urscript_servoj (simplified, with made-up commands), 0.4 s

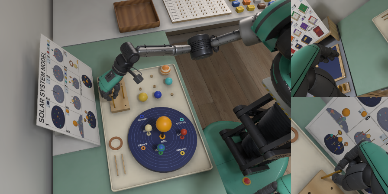R joints 56 26 -17 73 33 -76 -1, 684 -286 104, 0 0 -100, 99 16 0, 0, tips 15 39 125, 16 56 125, 6 44 74, -10 40 65, -21 39 59. L joints 71 76 -25 136 81 -100 52, 404 252 320, 0 -1 -100, -100 -1 0, 96, tips 15 12 123, 21 -106 124, 4 -106 125, -12 -107 122, -28 -104 102. Torso joints 203. Base. Camera 717 257 911, -17 -52 -84, -94 34 -2
right: servoj([0.9843, 0.4509, -0.2949, 1.2694, 0.5842, -1.3313, -0.0257])
right: rq_move(255)
right: set_thumb([0.015, 0.039, 0.125])
right: set_index([0.016, 0.056, 0.125])
right: set_middle([0.006, 0.044, 0.074])
right: set_ring([-0.010, 0.040, 0.065])
right: set_little([-0.021, 0.039, 0.059])
left: servoj([1.2446, 1.3178, -0.4339, 2.3712, 1.4073, -1.7372, 0.9037])
left: rq_move(0)
left: set_thumb([0.015, 0.012, 0.123])
left: set_index([0.021, -0.106, 0.124])
left: set_middle([0.004, -0.106, 0.125])
left: set_ring([-0.012, -0.107, 0.122])
left: set_little([-0.028, -0.104, 0.102])
set_torso([0.203])
set_base([0.000, 0.000, 0.0000])

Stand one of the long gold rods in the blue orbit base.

right: servoj([1.0045, 0.4550, -0.2919, 1.2808, 0.5886, -1.3619, -0.0220])
right: set_thumb([0.016, 0.046, 0.123])
right: set_index([0.017, 0.051, 0.124])
right: set_middle([0.006, 0.044, 0.069])
right: set_ring([-0.010, 0.040, 0.062])
right: set_little([-0.021, 0.040, 0.055])
